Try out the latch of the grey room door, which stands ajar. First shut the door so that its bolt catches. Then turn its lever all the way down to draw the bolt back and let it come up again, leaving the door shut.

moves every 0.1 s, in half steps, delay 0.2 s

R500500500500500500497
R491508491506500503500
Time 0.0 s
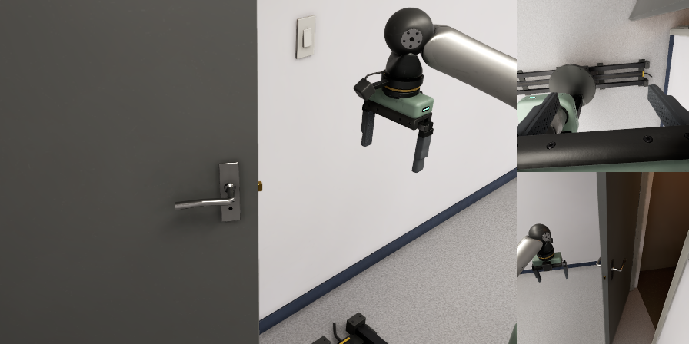C531 R559625465500600500439500579110e638611458

R477518477517500510497
R466526466526498515500
R461530462528498519497
R457530459530500518500
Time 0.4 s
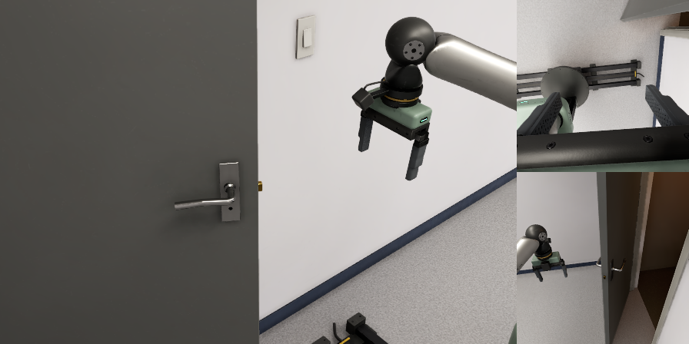C531 R555629461494599511439487578104e640610454

R457530459530500518496
R457530459530498518500
R459528461530498518497
R459530459530500518500
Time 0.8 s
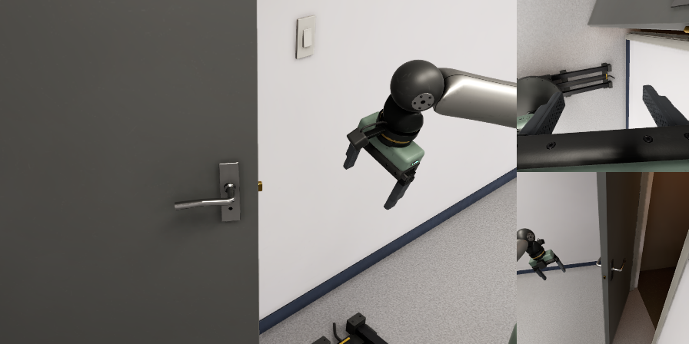C531 R546635452480592533442461572097e642610448

R459530459530500518496
R459526459530498518500
R458528457532498518497
R460528456532500518500
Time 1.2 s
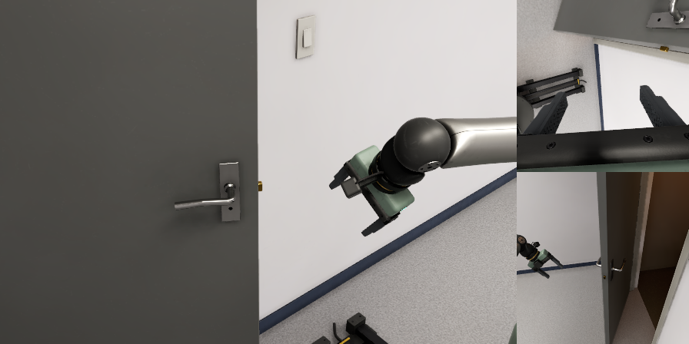C531 R536642443468578553449438559090e639612441

R458526457530500518497
R458526457530498518500
R460526456530498518496
R460526456530500518500
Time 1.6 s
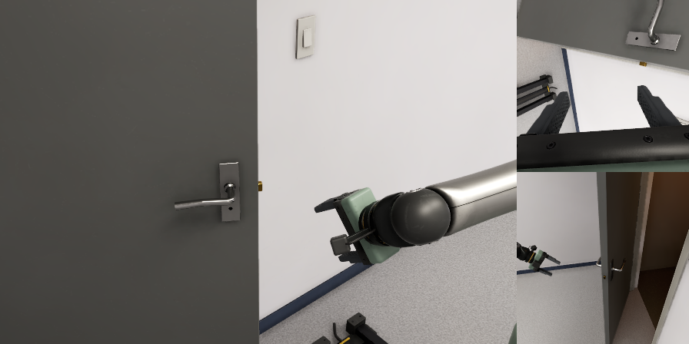C531 R527648433458558570458419542084e634617432

R460524456530500518497
R460524454532498518500
R460524454532498518497
R460526454530498518500
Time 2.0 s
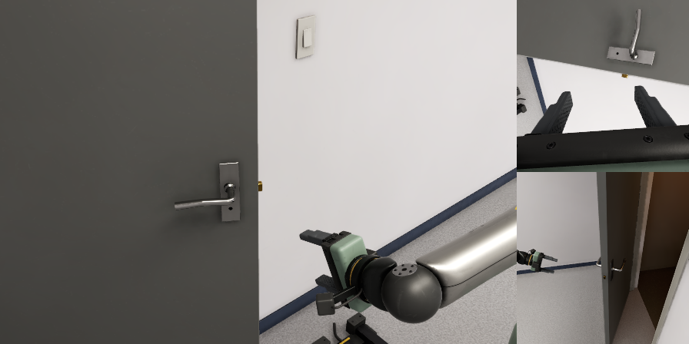C531 R519653424451534580470407521077e627626420

R462524454530498518500
R467522458528500517500
R471518463524500513500
R481512476515498510500
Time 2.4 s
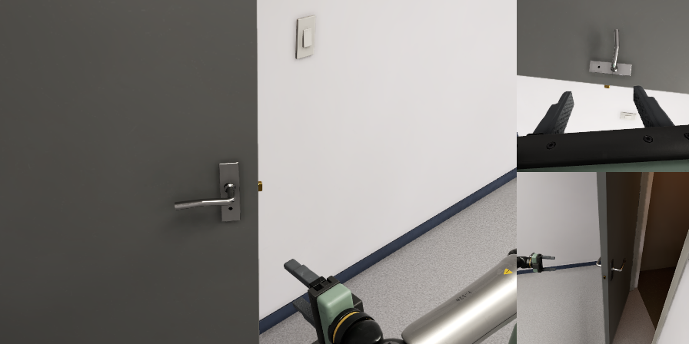C531 R511658414448508585483401499074e619639408

R493504491507500505497
R500500498
hold
hold
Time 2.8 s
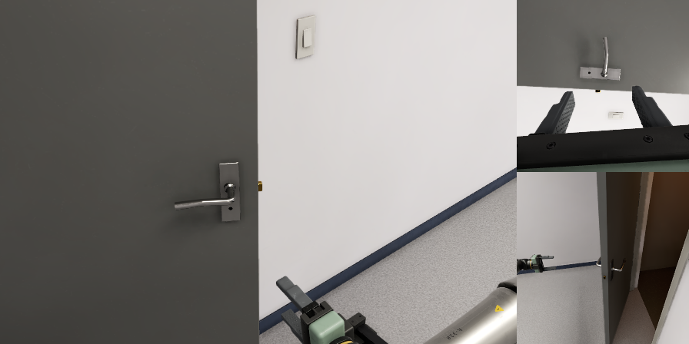C531 R508660411448500585488401492071e616645404

hold
B500499500
B500492500
B500480500
B500466500
B500454501
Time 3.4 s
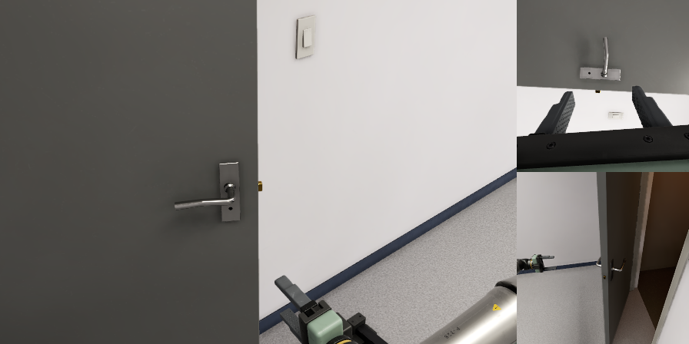C531 R506660413448500585488401492071e614645407

B500445501
B500440501
B500439501
B500440501
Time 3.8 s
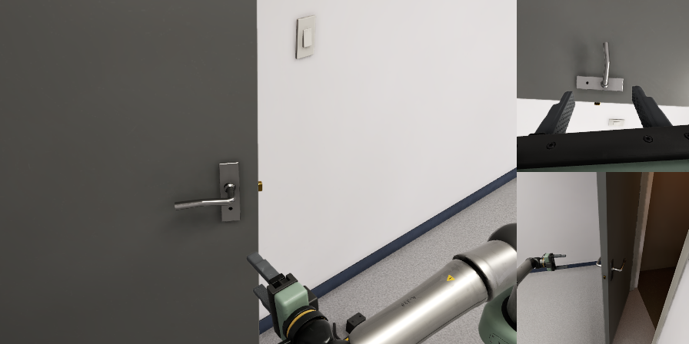C531 R492660431447500585488401492071e600645425

B500445501
B500452500
B500462500
B500474500
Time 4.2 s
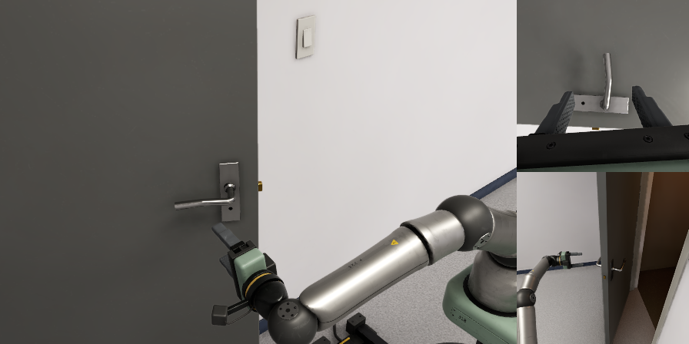C531 R477660450447500585488401492071e586645445

B500488500
hold
hold
hold
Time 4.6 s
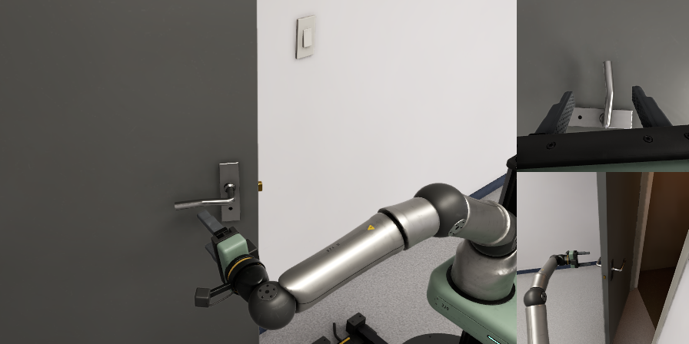C531 R473660456447500585488401492071e581645450

hold
hold
R480492537
R462486571500500500484
R452486588
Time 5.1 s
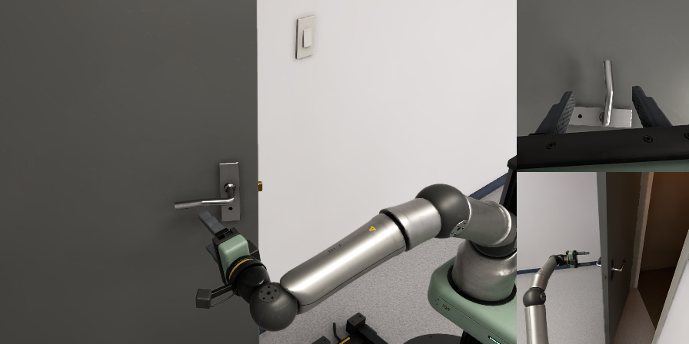C531 R472660456447500585488401492071e581645451

R453492580500498500487
R460494569
R470496552
R483498526
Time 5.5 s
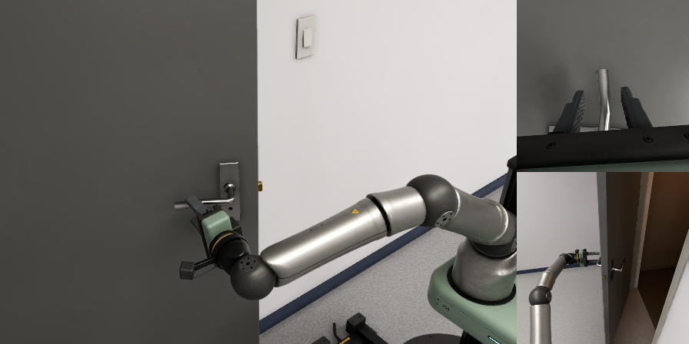C531 R462657474447500585488401492044e576643458

R495500509
hold
R500500500500500500460
R500500500500500500460
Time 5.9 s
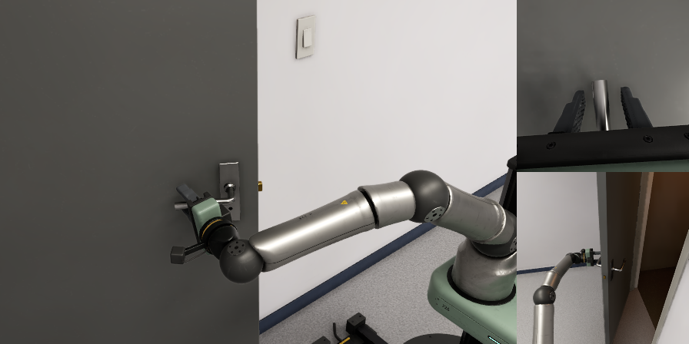C531 R459657479447500585488401492044e575644460

R500500500500500500468
hold
R500498500500500500500
hold
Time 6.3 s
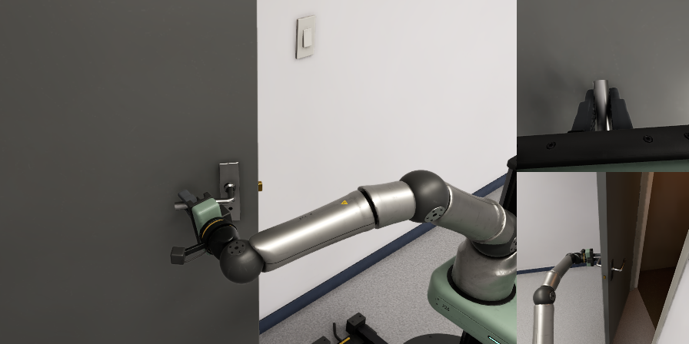C531 R459657479447500585487401492016e575644460

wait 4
R500496498
hold
hold
R498498518500498500500
R496498539500494502500
R493498561500490502500
R489498576500488502500
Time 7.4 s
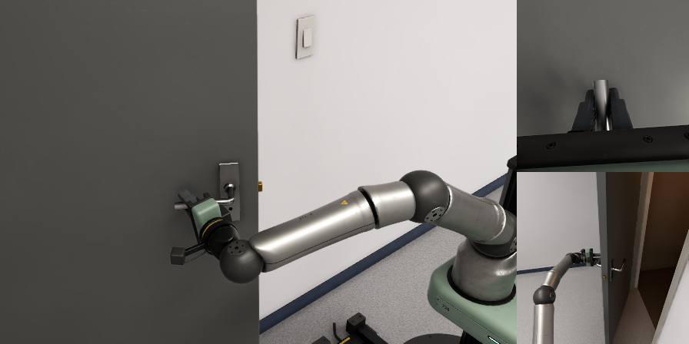C531 R459657481446500584487401492016e576641461

R484498586498486502500
R481498593498484502500
R475498600498484502500e506470550
R471498600498484502500
